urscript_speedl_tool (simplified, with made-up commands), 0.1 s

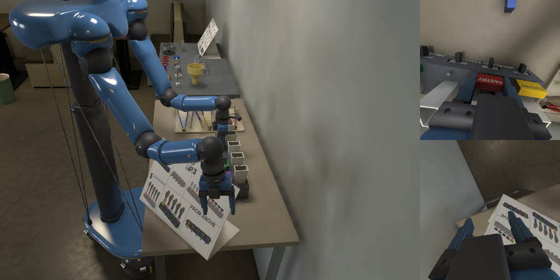R 58 734 643, 16 98 -15, -98 18 12, 79. L 91 894 1237, 1 100 0, -10 0 99, 57. Base. Camera 992, 2 58 81, 100 -4 0

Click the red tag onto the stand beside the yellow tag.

right: speedl(in_tool([-0.066, 0.003, -0.092, 0.37, 0.02, -0.07]), a=5)
right: rq_move(41)
left: speedl(in_tool([0.000, 0.000, 0.000, 0.00, 0.00, 0.00]), a=5)
left: rq_move(62)
set_base([0.000, 0.000, 0.00])
